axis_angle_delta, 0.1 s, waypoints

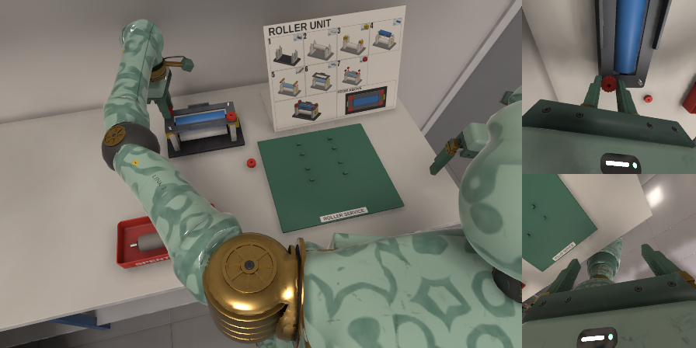R 350 -177 1067, 0 0 -100, -9 -100 0, 110. L 560 525 978, -2 -1 -100, -100 -8 2, 27. Base. Camera -5 225 1584, 52 3 -85, 7 -100 0

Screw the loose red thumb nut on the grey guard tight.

right position: 0.1 0.0 0.0; rotation: -0.17 -0.08 0.98 0.9
left position: 0.0 0.0 -0.1; rotation: -0.01 0.00 -1.00 39.0; gripper: 0.0
base: 0.0 0.0 0.0
